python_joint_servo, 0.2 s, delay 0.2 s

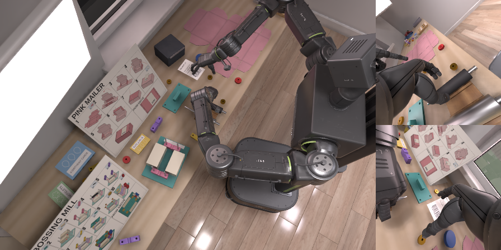R joints 105 58 -119 119 55 -51 64, 515 -205 130, 0 1 -100, 98 20 0, 81, tips 13 -10 104, 20 87 105, 5 89 105, -8 34 55, -18 33 50. L joints 82 13 -100 83 110 -48 -47, 453 -99 64, 0 0 -100, 27 96 0, 46, tips 13 -10 104, 20 -69 106, 6 -69 105, -8 -34 56, -18 -33 50. Torso joints 681. Base. Camera 443 502 1178, 7 -38 -92, -97 -24 2
right.servo_j([1.838, 1.020, -2.069, 2.071, 0.969, -0.883, 1.112])
right.gripper.move(0.081)
right.move_thumb(0.013, -0.010, 0.104)
right.move_index(0.020, 0.087, 0.105)
right.move_middle(0.005, 0.089, 0.105)
right.move_ring(-0.008, 0.034, 0.055)
right.move_little(-0.018, 0.033, 0.050)
left.servo_j([1.423, 0.226, -1.747, 1.449, 1.915, -0.846, -0.823])
left.gripper.move(0.046)
left.move_thumb(0.013, -0.010, 0.104)
left.move_index(0.020, -0.069, 0.106)
left.move_middle(0.006, -0.069, 0.105)
left.move_ring(-0.008, -0.034, 0.056)
left.move_little(-0.018, -0.033, 0.050)
torso.move(0.681)
base.move(0.000, 0.000, 0.000)

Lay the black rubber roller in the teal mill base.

right.move_index(0.020, 0.088, 0.105)
right.move_ring(-0.008, 0.033, 0.055)
left.servo_j([1.404, 0.212, -1.775, 1.421, 1.923, -0.818, -0.852])
left.move_middle(0.006, -0.068, 0.105)
left.move_ring(-0.009, -0.034, 0.056)
left.move_little(-0.018, -0.033, 0.051)
